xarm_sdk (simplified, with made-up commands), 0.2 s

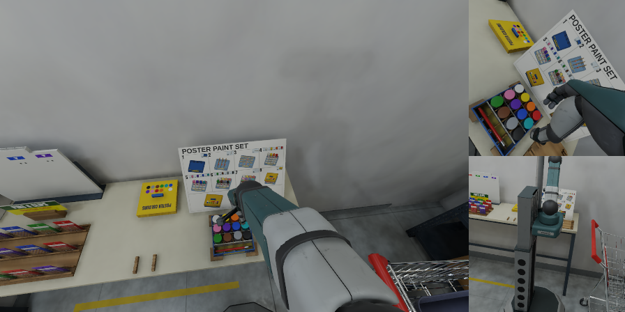R -3 510 173, 11 -24 -96, -21 94 -26, 55, tips 15 12 125, 21 82 126, 4 83 125. Base. Head 83 52. Camera -51 248 825, 8 62 -78, 99 -12 0
arm.set_servo_cartesian([-2.5, 510.2, 173.4, -165.0, 3.2, -166.3])
arm.set_gripper_position(488)
arm.move_thumb(15.0, 12.3, 124.5)
arm.move_index(21.1, 81.7, 125.5)
arm.move_middle(4.0, 83.0, 125.4)
base.move(0.0, 0.0, 0.0)
head.move(83.0, 51.5)

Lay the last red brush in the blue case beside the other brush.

arm.set_servo_cartesian([-2.4, 509.9, 173.2, -165.2, 3.3, -166.5])
arm.set_gripper_position(531)
arm.move_thumb(15.0, 9.7, 124.5)
arm.move_index(21.1, 84.3, 125.5)
arm.move_middle(3.9, 84.7, 125.3)
